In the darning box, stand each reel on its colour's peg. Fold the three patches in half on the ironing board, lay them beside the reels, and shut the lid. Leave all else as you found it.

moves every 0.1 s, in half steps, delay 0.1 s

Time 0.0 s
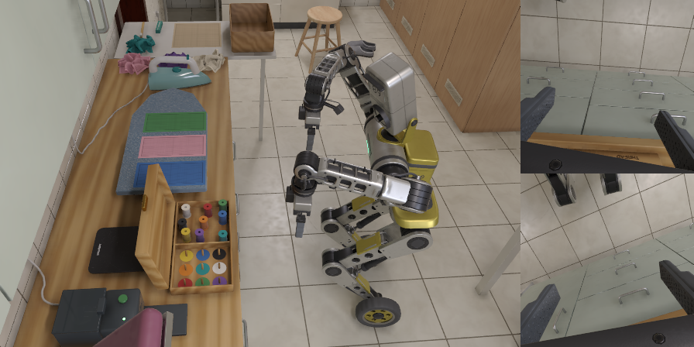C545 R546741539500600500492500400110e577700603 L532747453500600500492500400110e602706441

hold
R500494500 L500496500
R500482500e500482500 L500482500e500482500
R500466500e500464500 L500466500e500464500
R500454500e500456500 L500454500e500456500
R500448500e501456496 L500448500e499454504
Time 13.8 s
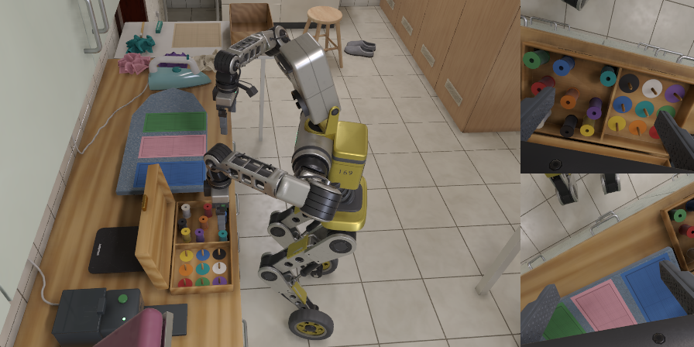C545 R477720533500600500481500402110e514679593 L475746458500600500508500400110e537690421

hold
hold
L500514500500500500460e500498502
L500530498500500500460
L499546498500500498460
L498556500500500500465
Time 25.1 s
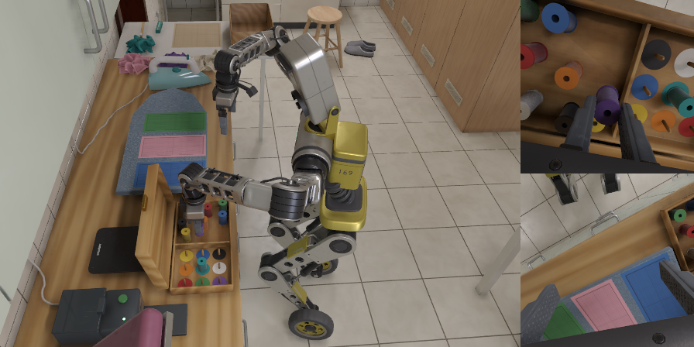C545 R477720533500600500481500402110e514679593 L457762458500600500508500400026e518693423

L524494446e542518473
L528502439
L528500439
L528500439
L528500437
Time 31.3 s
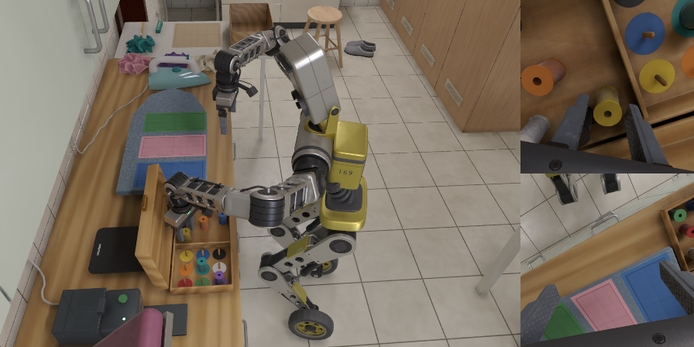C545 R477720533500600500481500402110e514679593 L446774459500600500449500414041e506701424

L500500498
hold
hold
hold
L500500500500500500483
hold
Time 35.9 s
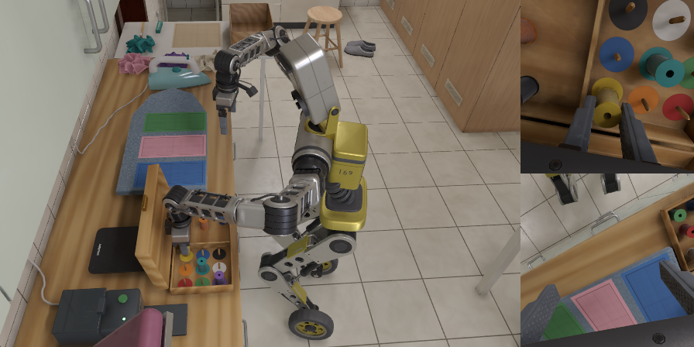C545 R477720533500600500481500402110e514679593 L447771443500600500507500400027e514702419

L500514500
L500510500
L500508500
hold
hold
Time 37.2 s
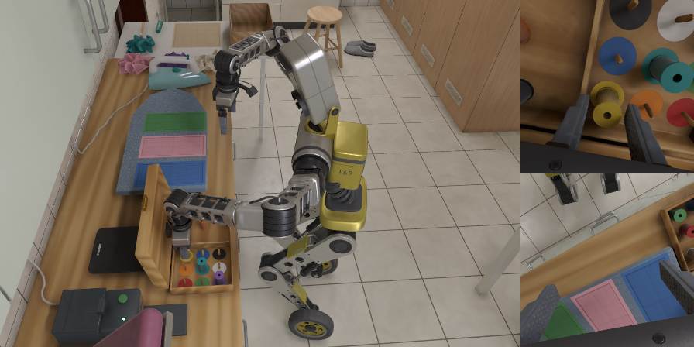C545 R477720533500600500481500402110e514679593 L447774443500600500507500400040e513703418

L500474500
L501460502
L502456507
L507466520
L516480537
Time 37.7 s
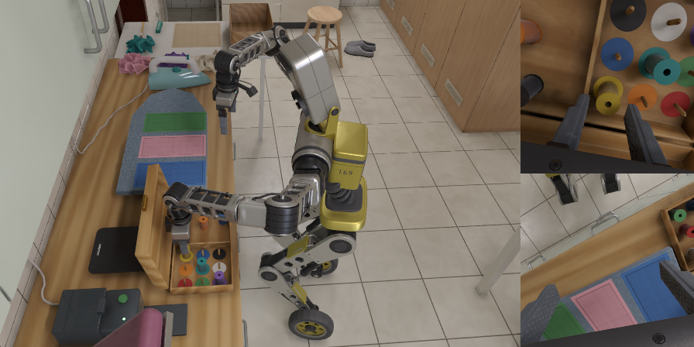C545 R477720533500600500481500402110e514679593 L448767444500600500507500400040e514701419

L520490550
L523496557
L525502558
L525502558
L522500559
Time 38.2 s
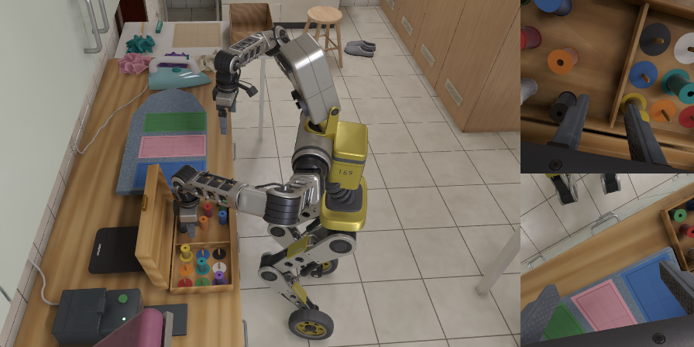C545 R477720533500600500481500402110e514679593 L453764457500600500507500400040e514696422

L523502557
L519512546e491480520
L514524534
L506536518
L503540505
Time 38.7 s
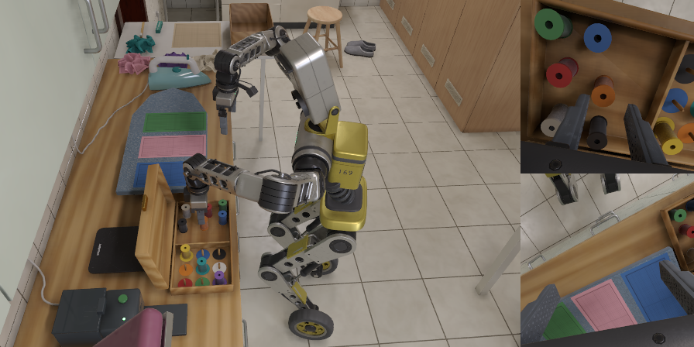C545 R477720533500600500481500402110e514678593 L458767471500600500507500400040e512691428

L500534500
L500522500
L500510500
L500504500
hold
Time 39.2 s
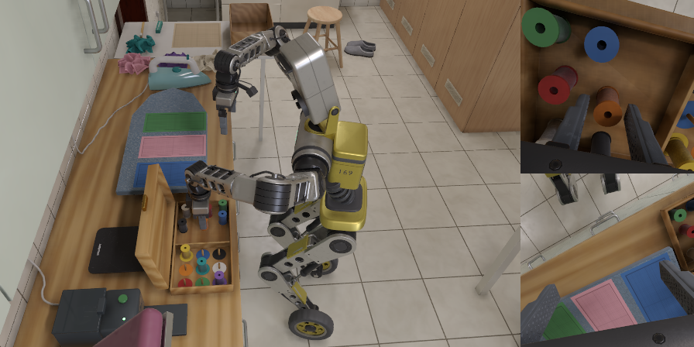C545 R477720533500600500481500402110e514679593 L458774472500600500507500400040e509693428

hold
L500500500500500500483
hold
hold
hold
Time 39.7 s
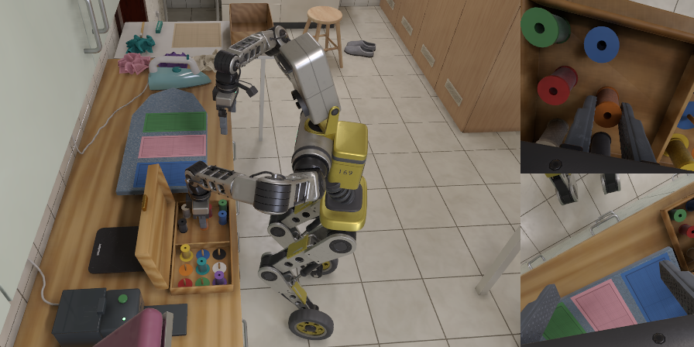C545 R477720533500600500481500402110e514679593 L458774472500600500507500400026e509693428

hold
L500500500500500500496
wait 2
L500486500
L500472500
L500458500
L499450498
L497450489
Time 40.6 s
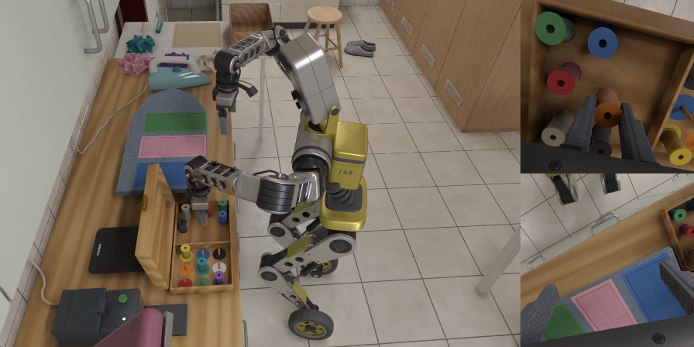C545 R477720533500600500481500402110e514679593 L458769472500600500507500400026e511692427

L493458478
L489476460
L485492443
L484500434
L484502434
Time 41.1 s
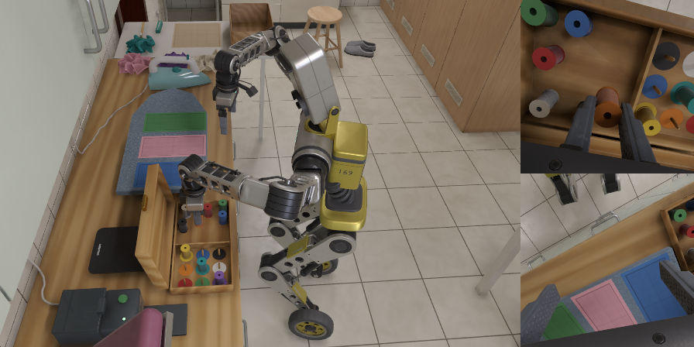C545 R477720533500600500481500402110e514679593 L456760461500600501507501400026e516693424

L483502436
L483500436
L483500436
L483500436
L483500436
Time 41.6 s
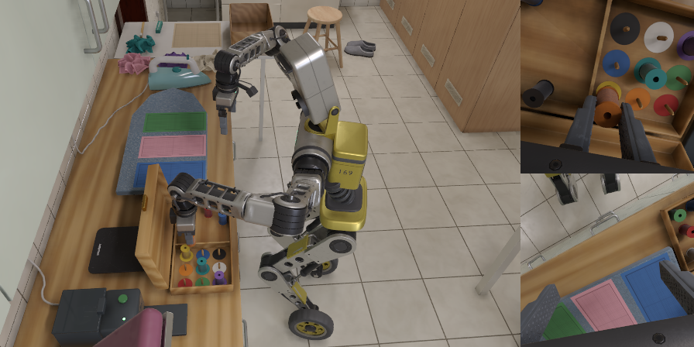C545 R477720533500600500481500402110e514679593 L451760443500600500507500400026e518700418

L484502440
L487510453e499506498
L493518471
L497522487
L499520496
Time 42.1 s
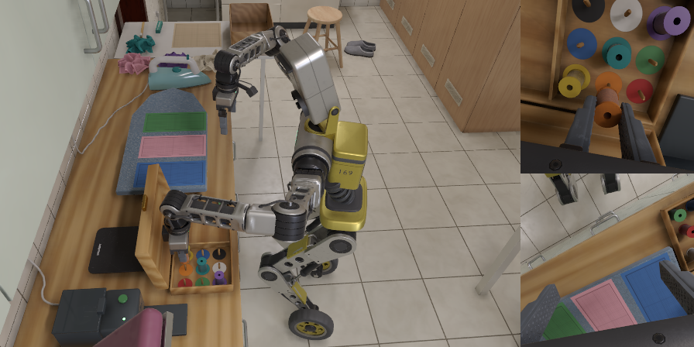C545 R477720533500600500481500402110e514679593 L448763431500600500507500400026e519704416

L500512500
hold
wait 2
L500502500
L500506500
L500512500
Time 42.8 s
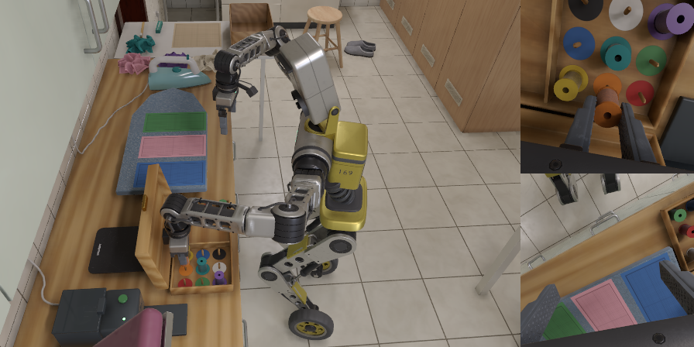C545 R477720533500600500481500402110e514679593 L448765431500600500507500400026e518705415

L500516500
L500518500
L500518500
L500518500
L500520500
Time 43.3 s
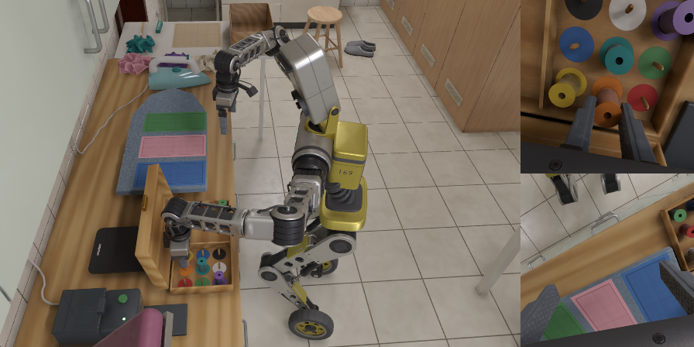C545 R477720533500600500481500402110e514679593 L448769431500600500507500400026e518706415

L500518500
L500514500
L500510500
L500508500
hold
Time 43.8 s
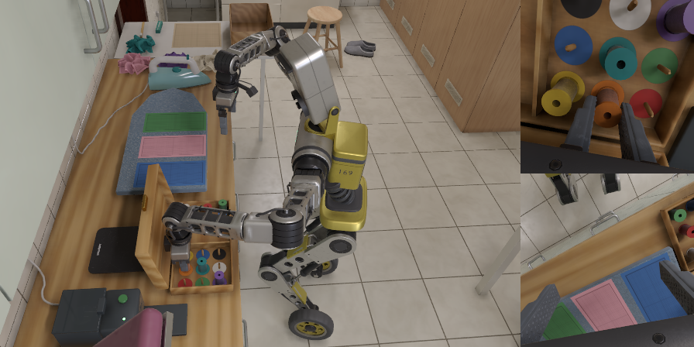C545 R477720533500600500481500402110e514679593 L448774431500600500507500400026e518708414

hold
hold
L500500500500500500515
hold
hold
hold
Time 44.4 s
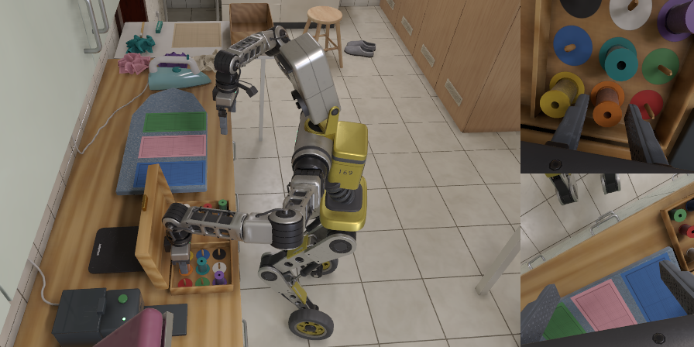C545 R477720533500600500481500402110e514679593 L448774431500600500507500400041e517708414

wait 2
L500488500
L500474500
L500460502
L498456508
L496466524
